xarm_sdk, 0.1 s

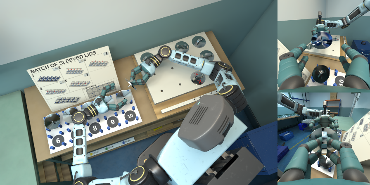R 460 -41 1026, -2 99 -17, 100 2 2, 0, tips 18 -3 130, 19 7 130, -19 5 130, -19 -5 130. L 458 62 1028, -6 -99 -13, -100 7 -5, 88, tips 18 52 131, 19 -51 132, -19 -52 132, -19 52 131. Base. Camera 102 237 2057, 27 -24 -93, -66 -75 0
right.set_servo_cartesian([460.4, -41.1, 1025.6, 174.3, -80.3, 97.0])
right.set_gripper_position(0)
right.move_thumb(18.4, -2.6, 129.7)
right.move_index(18.6, 6.9, 130.2)
right.move_middle(-18.6, 4.6, 129.7)
right.move_ring(-18.6, -5.2, 129.5)
left.set_servo_cartesian([458.3, 62.1, 1028.2, -160.0, -82.3, -113.6])
left.set_gripper_position(666)
left.move_thumb(18.3, 52.3, 131.0)
left.move_index(18.6, -51.4, 131.5)
left.move_middle(-18.6, -51.7, 131.5)
left.move_ring(-18.6, 51.7, 131.0)
base.move(0.0, 0.0, 0.0)

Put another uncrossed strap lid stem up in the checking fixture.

right.set_servo_cartesian([460.4, -19.6, 1030.6, 174.5, -89.9, 95.3])
right.move_thumb(18.8, 15.8, 118.9)
right.move_index(18.6, -21.2, 112.0)
right.move_middle(-18.6, -22.1, 111.8)
right.move_ring(-18.6, 20.4, 113.0)
left.set_servo_cartesian([460.5, 43.1, 1030.7, -156.8, -89.7, -113.9])
left.set_gripper_position(668)
left.move_thumb(18.3, 52.0, 131.3)
left.move_index(18.6, -51.7, 131.5)
left.move_middle(-18.6, -52.0, 131.5)
left.move_ring(-18.6, 52.0, 131.3)
